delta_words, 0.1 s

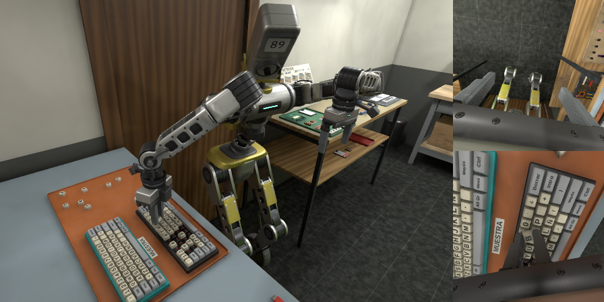R -183 564 616, 0 100 -1, 36 1 93, 17. L 358 375 768, 0 100 0, -82 0 -57, 110. Base. Camera 619, 2 47 88, 100 -4 0

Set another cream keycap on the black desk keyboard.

R right 50 down 2 near 7 cw 19 tipright 1 close 6 L down 1 B500500500
